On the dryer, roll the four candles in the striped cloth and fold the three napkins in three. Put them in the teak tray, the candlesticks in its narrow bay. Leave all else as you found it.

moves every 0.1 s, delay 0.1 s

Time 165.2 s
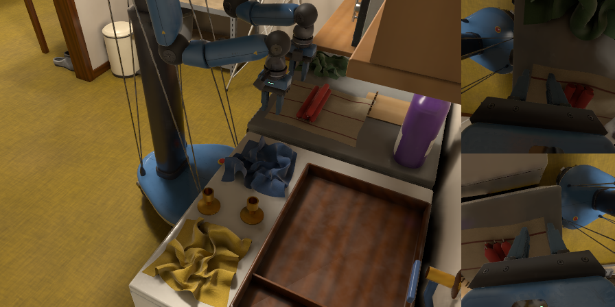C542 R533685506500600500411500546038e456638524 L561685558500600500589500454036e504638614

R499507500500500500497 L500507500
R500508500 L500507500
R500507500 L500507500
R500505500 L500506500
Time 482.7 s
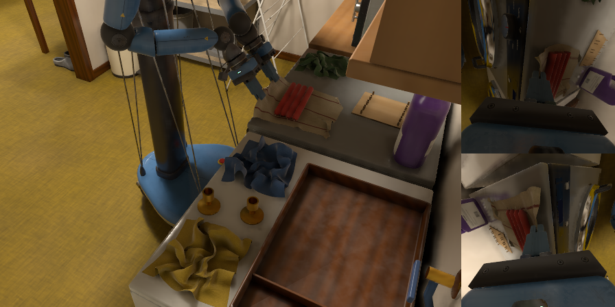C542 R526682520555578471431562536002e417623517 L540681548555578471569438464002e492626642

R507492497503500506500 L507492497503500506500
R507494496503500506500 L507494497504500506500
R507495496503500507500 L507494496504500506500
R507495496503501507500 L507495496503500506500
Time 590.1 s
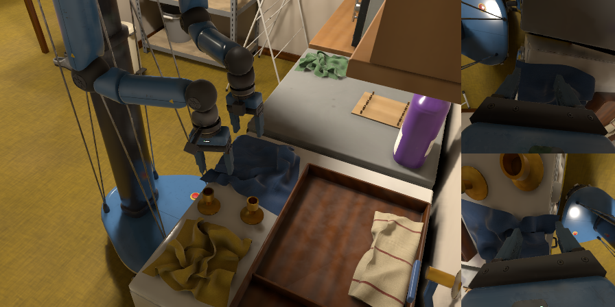C542 R490683435514599493404516525068e408629470 L512683476514599493588484454068e471628553

L500499500
hold
hold
hold
R498500501499502498492 L497500501498500497492
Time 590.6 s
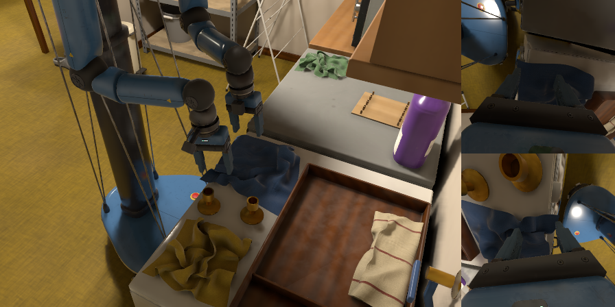C542 R489682435516598493405517526068e407628471 L512682476515599492587483455068e470628553

R496501501498504494500 L495501502497500494500
R494501502497505490500 L492501504496500491500
R492501502496507488500 L491501505494500489492
R491501502496508486500 L491501505493500487500
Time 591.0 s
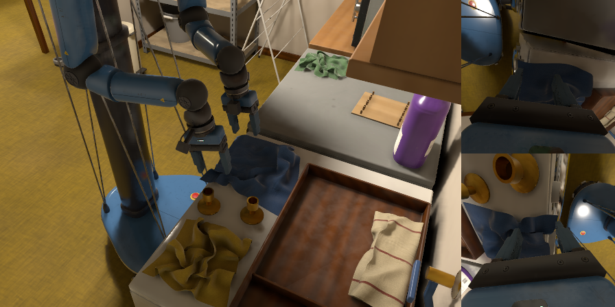C542 R488683435521597490407523529068e401627474 L511683476521597489586477455060e468629558

R492502503496508485492 L491502504493500487500
R494502502495507485500 L492503503493500487500
R495503502495506485500 L494503503493500486500
R495504502494504485500 L496503503493500485500
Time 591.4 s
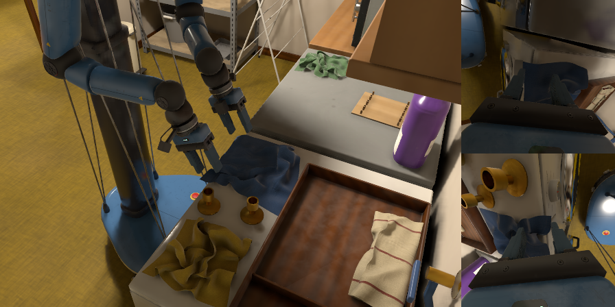C542 R485684436541589479420546538052e387623479 L507684479541589479579454459052e465629569

R496504502492501485500 L496504503492500485500
R497504502493500486500 L496505502492500487500
R497503502494500487500 L497504501494500489500
R498502501495500491500 L498503501497500492500
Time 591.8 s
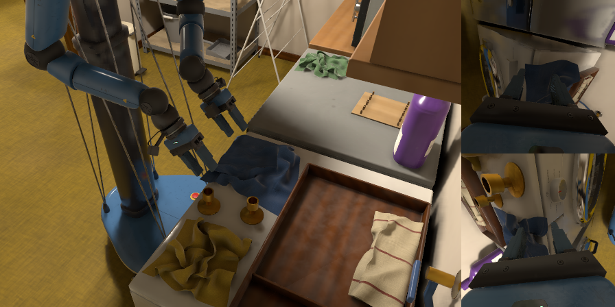C542 R483685437559575469433566535052e377619482 L505685480559574469566433466052e465628576

R499502501497500494500 L499501500498501496500
hold
hold
hold
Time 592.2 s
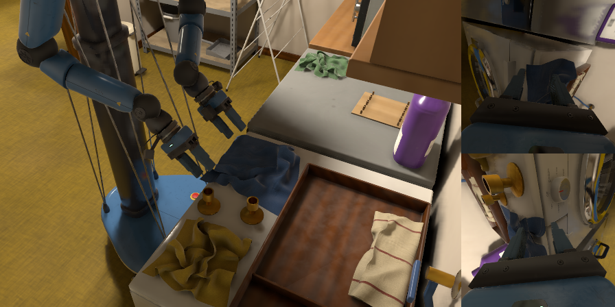C542 R482686437566567466441574531052e373617482 L504686480565569466561427468052e466628578

R500501500 L500503500
R501503499 L500505500
R502504498 L501507499
R504504498 L502509499
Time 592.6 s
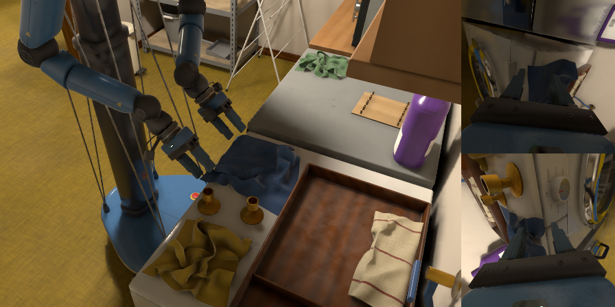C542 R482687437566567466441574531052e374617482 L504688480564569466561427468052e466628577

R505504498 L504509498
R506504497 L506507497
R507503496 L508504496500500499500
R507501496499500499500 L510502496
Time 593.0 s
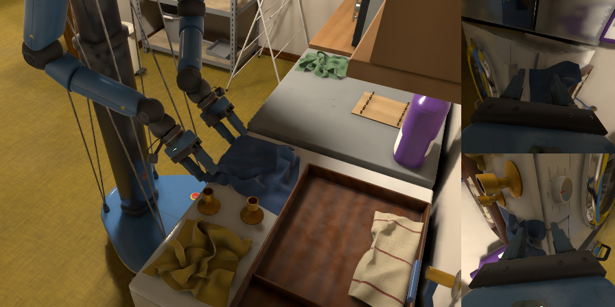C542 R485689436566567466441574531052e376618481 L506691479565569466561427468052e466628575

R505499497 L508499496499500499500
R503498499499500498500 L505497497499500499500
R502497500 L502494499499500498500
R500496500 L499492500
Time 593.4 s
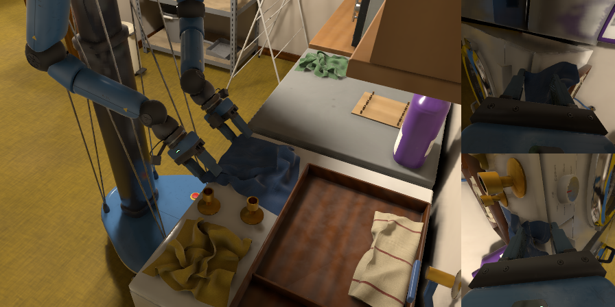C542 R487689435567565465442576530052e378619481 L510691477566567466559426469052e465628574

R499496500 L498493501
R499498501500500499500 L498494501
hold
L500499500
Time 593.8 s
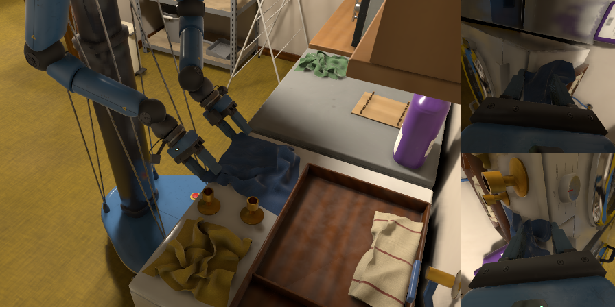C542 R487687435568564465443576530052e377619481 L509688477566566465559425469052e465628575

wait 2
R499500500499500500493 L499500500500500500493
R498500500 L498500501
R497501501 L497501502
R497501502500500500493 L497501502500500500493
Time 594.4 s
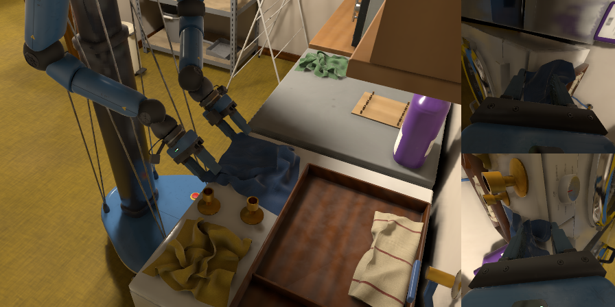C542 R486688435568564464443577529052e377619481 L509688477566566465559425469051e466628575

R497501502500500500493 L497501502
R497501501500500500493 L498500502500500500493
R498501501501500500493 L498500501
R499501501501500500493 L498500500500500500493
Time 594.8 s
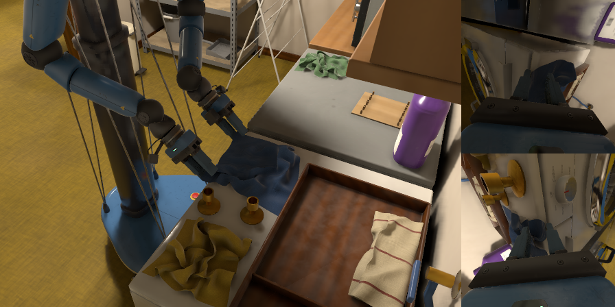C542 R485688436568564464443577529034e376618481 L507688478566566465559425469031e466628576

R499500500500500500493 L499500500
R499500500500500500493 L500500500500500500493
R500500500500500500493
R500500500500500500493 L500500500500500500493
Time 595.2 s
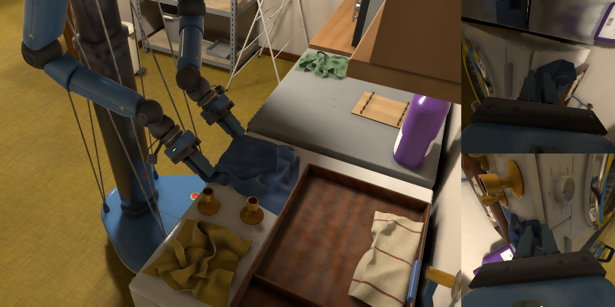C542 R485688436568564465443577530020e376618481 L507688478566566465559425469017e466628576

R500499500500500500493
R500499500500500500495 L500500500500500500497
R500500500500500500497
R500500500500500500497 L500500500500500500497
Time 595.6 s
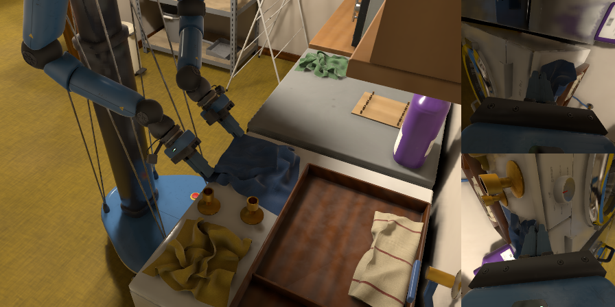C542 R485688436568564465443577530006e376618481 L507688478566566465559425469003e466628576

hold
hold
hold
R500501500500500500504
L500500500500500500504
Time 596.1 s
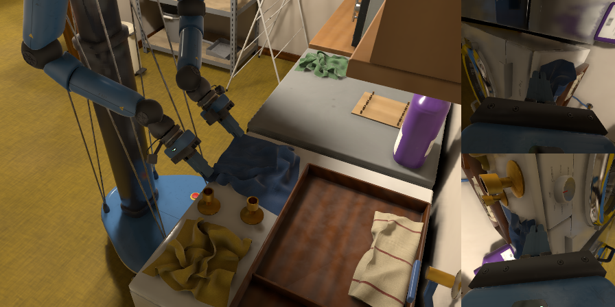C542 R485688436568564465443577530002e376618481 L507688478567566465558425469002e466628576

R502497501500500501500 L502497501
R504492501 L505492503500500501500
R507486501500500502500 L509486505501500502500
R510481501501499502500 L513481506501499502500
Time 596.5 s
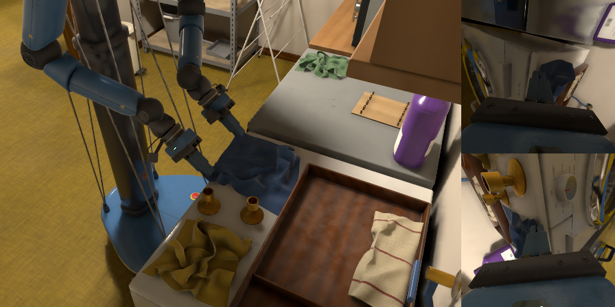C542 R485687436568565465443576530002e376618481 L508687479566566465559425469002e466628577

R512477502501500502500 L515477508501499501500
R513475503501500502500 L516475510501500501500
R514475504501500502500 L516475510501500502500
R514475505 L517475510
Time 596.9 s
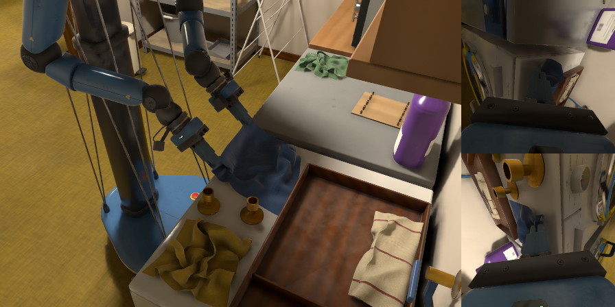C542 R490677437566567466440574531002e377619478 L514677482564569467561428468002e463627580

R514475506501500501500 L517476511501500501500
R515476506501500502500 L517476511501500501500
R514476505 L517475511
R513475504500500501500 L516475511501499501500
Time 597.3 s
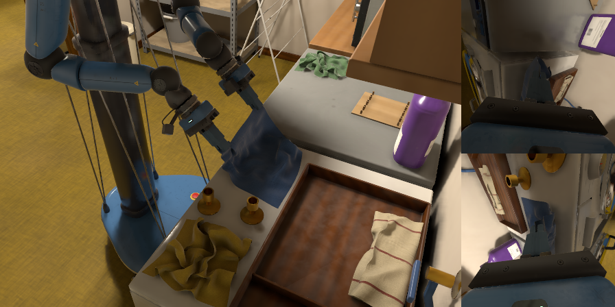C542 R497667440564569467438572532002e380621473 L521666487562571467563429467002e460627582

R512475504501500502500 L515475511
R512474503 L515474510
R511474503 L514473509501500500500
R510473502 L514472509
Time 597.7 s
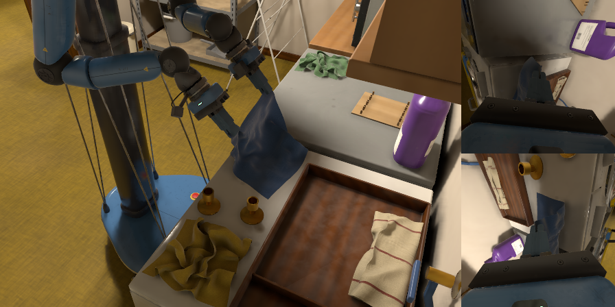C542 R503655442563571469437571532002e387624471 L528655491561572467564430467002e457627581

R509472501 L513472509
R509472501 L513472509
R509472500 L513472509
R509472500 L513471509
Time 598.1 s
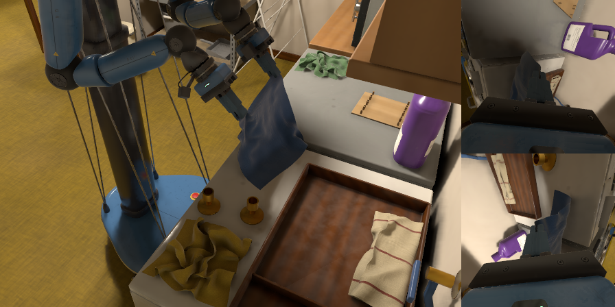C542 R507643445564571469437571532002e394626469 L533643493561572467564431466002e457627577

R507474499 L511473509
R506476498 L510475508
R504481498 L508480506
R502487497 L506486505
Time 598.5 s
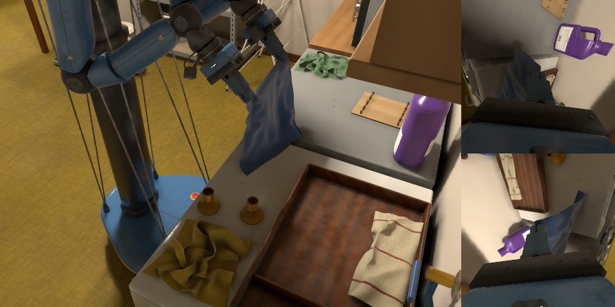C542 R511631446564571470437570532002e404628467 L537631496561572466564431466002e460628571

R500493496 L504493505
L503497504
hold
L500500500500499500500
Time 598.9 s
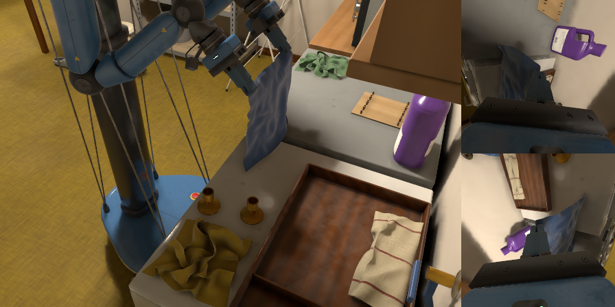C542 R512627446563571468437570532002e408629467 L539627497561572468564431466002e461629569

hold
hold
hold
hold
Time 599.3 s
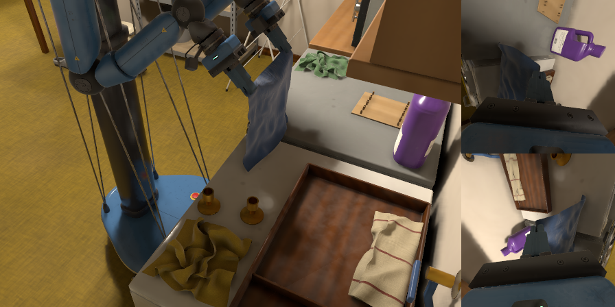C542 R512627446563571468437570532002e408629467 L539627497562572468564431467002e461629568

hold
hold
hold
hold
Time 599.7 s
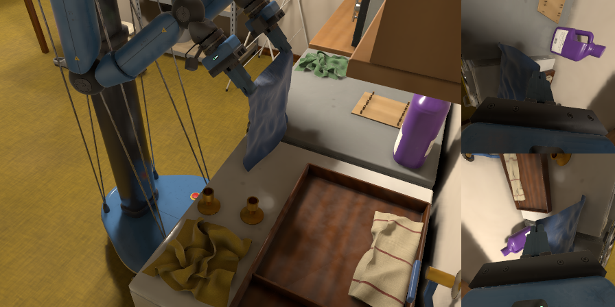C542 R512627446563571468437570532002e408629467 L539627497562572468564431467002e461629568

hold
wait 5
R503498500 L503498501
R506496501 L506496501
R510494502 L509494502
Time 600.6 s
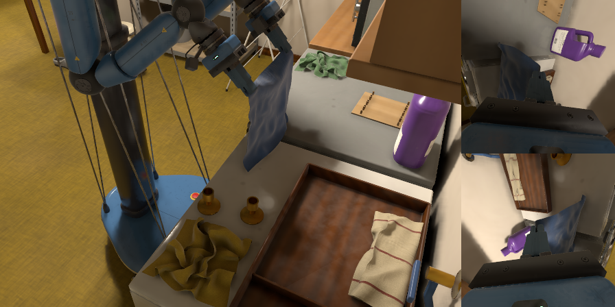C542 R512627446563571468437571532002e408629467 L539627497562572468564431467002e462629568

R513493503 L512493502
R514492503 L514492502
R514492503 L514492503
R513492503 L513492503
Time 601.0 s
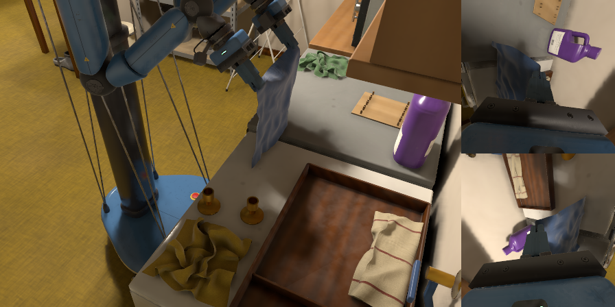C542 R517624447563571468437570532002e416629467 L544624498561572468564431467002e464629564

R511493502 L511493502
R508495502 L508495501
R505497501 L505497501
hold
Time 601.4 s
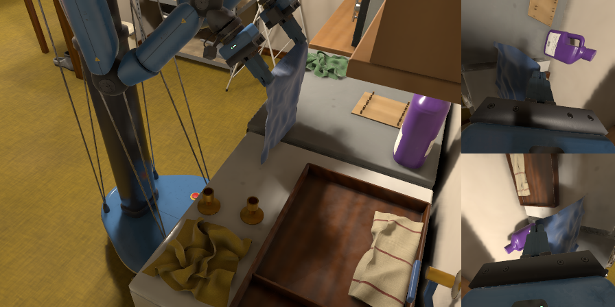C542 R522622448563571468437570532002e422629467 L549621499561572468564431467002e468629561

hold
hold
hold
hold
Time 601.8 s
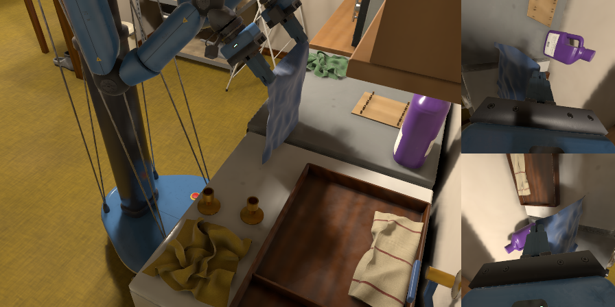C542 R523621448563571468437570532002e423629467 L550621499562572468564431467002e468629560

hold
B500501500
B499506500
B497514500
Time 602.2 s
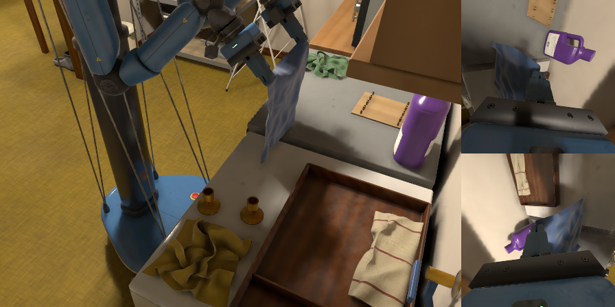C542 R523621448563571468437570532002e423629467 L550621499562572468564431467002e468629561

B496524500
B494533500
B493540500
B492544501
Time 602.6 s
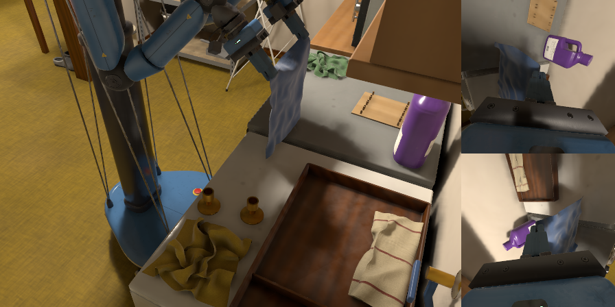C542 R525621456563571468437570533002e426629476 L552621507562572469564431467002e471629570

B492547501
B491548500
B491546500
B492543500
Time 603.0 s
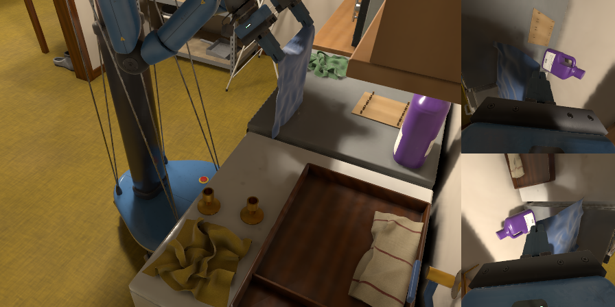C542 R532621477563571468437570532002e432629496 L559621529562572468564431467002e477629590

B493539500
B494533500
B495525501
B497516500
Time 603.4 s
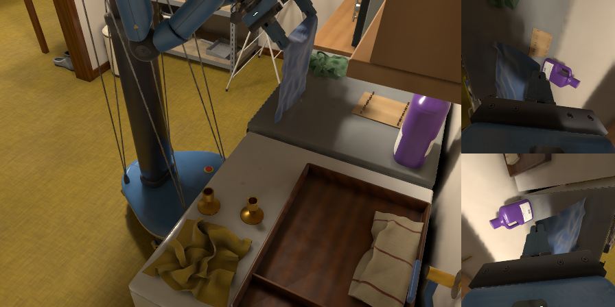C542 R537621495563571468437571532002e437629513 L564621546562572468564431467002e483629607

R499500497
hold
hold
hold
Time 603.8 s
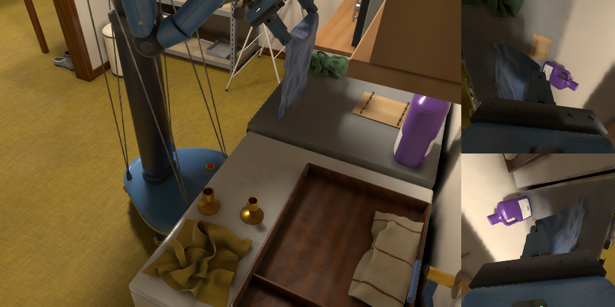C542 R539621499563571468437571532002e439629517 L565621550562572468564431467002e484629611

hold
hold
hold
hold
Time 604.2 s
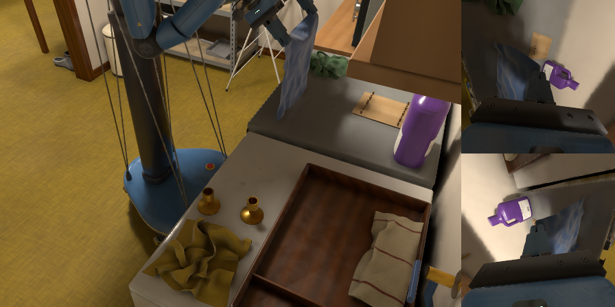C542 R538621498563571468437570532002e439629517 L565621549562572468564431467002e484629610

hold
R499500498
hold
hold
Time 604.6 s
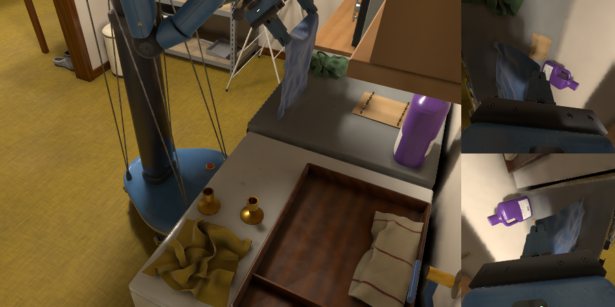C542 R539621498563571468437570532002e439629517 L565621549562572468564431467002e484629611

hold
hold
hold
hold
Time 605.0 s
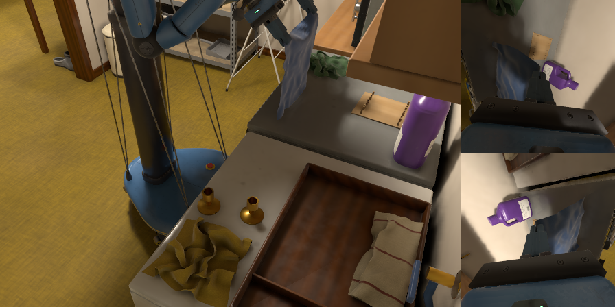C542 R538621498563571468437570532002e439629517 L565621549562572468564431467002e484629610

hold
hold
R504500498 L504500498
R508501495 L508501496
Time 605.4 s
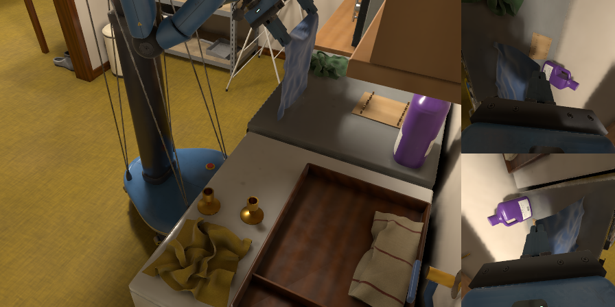C542 R538621498563571468437570532002e439629517 L565621549562572468564431467002e484629610

R510503494 L510503494500500499500
R510505494 L510505493
R506507495500501500500 L507507496499500499500
R501508498 L501509499499500499500
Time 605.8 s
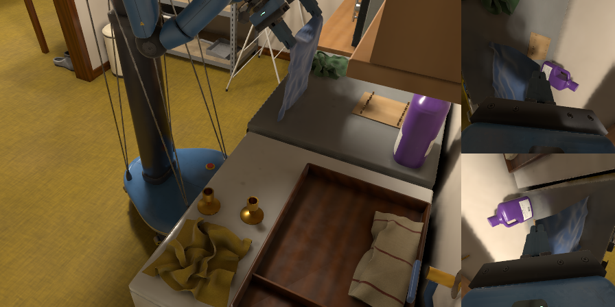C542 R542623496563571468437570532002e441629517 L569622547562572468564430467002e486629609

R495511502 L495510502
R491512505 L492511505
R490510506 L490511506
R490509505 L489509505
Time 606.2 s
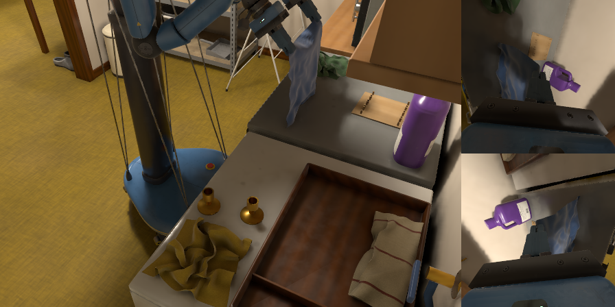C542 R541627496562571467437570533002e437629517 L568627547563571468563429467002e482629612

R489508505 L489508505500500501500
R488507506 L489508506
R488507507500500501500 L488507507501500501500
R488507506 L487507507
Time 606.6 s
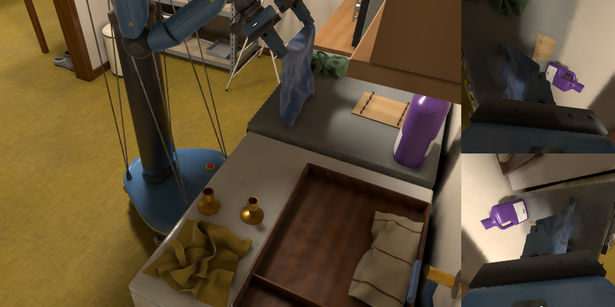C542 R536631498562571467437570533002e430629517 L563631550562571468563430468002e477629617

R488508506501500501500 L488508506
R489509506 L489508505
R490509506 L489509505500500501500
R490509505500500501500 L490509505
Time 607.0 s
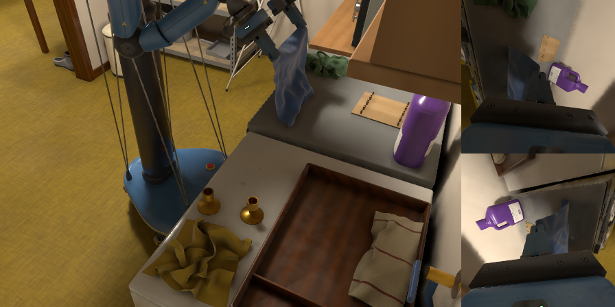C542 R531635501562572468436569533002e424629516 L558634552562572468564430467002e472628622

R489509505 L490509505501500501500
R489509505501500501500 L490510506
R490509506 L490510506
R490510506 L489510505500500501500
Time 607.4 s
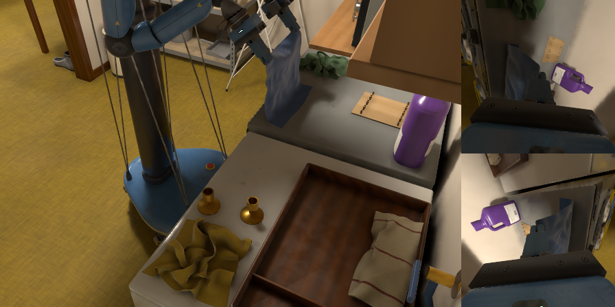C542 R527639503561573468435569534002e418628516 L554639555561573469565431466002e468627627

R490510505500500501500 L489510505
R490510505 L490510505
R490510505 L491510505
R490511504501500501500 L491510505501500501500
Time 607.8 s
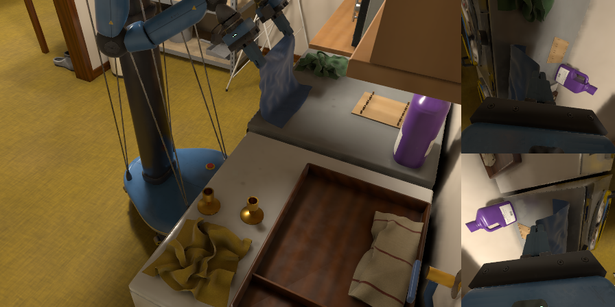C542 R522643506560573468435568534002e412627514 L549643557560573469565432466002e464625633

R492510504 L491509504
R493508504 L492508504
R495506503 L495506503
R497504502 L497504502
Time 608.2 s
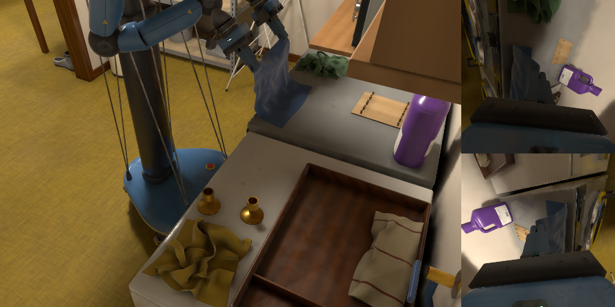C542 R519647508560574469434567534002e408626513 L545647559560574469566433466002e462623637

R498502501
hold
hold
hold
